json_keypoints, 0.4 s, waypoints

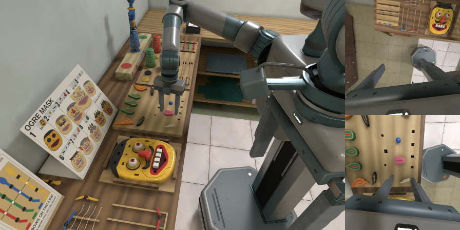R 480 -189 82, 0 0 -100, -91 41 0, 60. L 376 435 469, 0 0 -100, 0 -100 0, 128. Base. Camera 564 604 795, -9 -73 -68, -99 11 2
{"right": {"points": [479.3, -189.1, 202.2, 516.1, -205.2, 82.2, 443.0, -171.9, 82.2]}, "left": {"points": [376.5, 435.4, 588.7, 376.4, 361.1, 468.9, 376.2, 509.1, 468.5]}, "base": [0.0, 0.0, 0.000]}

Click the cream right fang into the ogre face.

{"right": {"points": [428.7, -347.1, 195.9, 465.2, -369.2, 75.9, 392.0, -325.3, 75.9]}, "left": {"points": [376.6, 434.5, 588.8, 376.4, 360.2, 469.0, 376.2, 508.2, 468.7]}, "base": [-0.2, -0.1, 0.000]}
